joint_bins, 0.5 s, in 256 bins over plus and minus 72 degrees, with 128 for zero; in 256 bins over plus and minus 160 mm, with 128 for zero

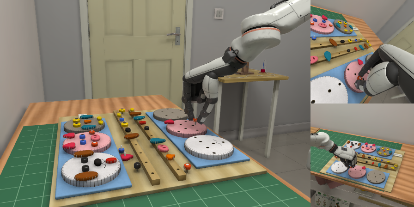R joints 8 -1 121 -64 51 72, 558 -184 77, 5 -8 -100, 49 -87 9, 2, tips 21 50 177, 22 83 179, 9 63 95, -14 59 84, -30 58 76. Torso joints 270. Base. Camera 909 497 321, -30 -92 -26, -95 31 1

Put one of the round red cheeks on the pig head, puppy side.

128 127 130 127 127 130 0 128 126 129 127 130 129 128 128 129 128 127 129 129 127 129 128 128 128 128
